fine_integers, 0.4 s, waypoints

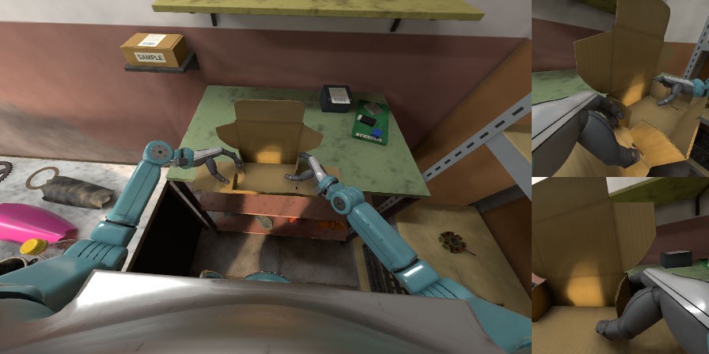R 523 -60 817, 27 79 -54, 95 -13 28, 58, tips 25 12 125, 22 85 125, 4 84 125. L 472 142 840, -28 -66 -70, -92 39 0, 59, tips 15 -10 124, 21 -84 126, 4 -84 125. Base. Head 4 57. Camera 140 5 1340, 54 4 -84, 7 -100 0
52301,-6039,81706,-17207,-17341,-11925,5778,2500,1157,12452,2172,8484,12493,401,8386,12517,47194,14178,83968,13366,-20118,5701,5892,1484,-988,12432,2099,-8356,12551,435,-8402,12501,0,0,0,699,9985

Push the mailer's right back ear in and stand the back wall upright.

52175,-5886,80829,-17266,-17446,-11779,6094,1527,814,12463,2153,8317,12504,397,8370,12515,44572,17344,84308,13999,-19426,6211,5908,1493,-890,12445,2111,-8348,12510,448,-8435,12549,41,-14,0,665,9991
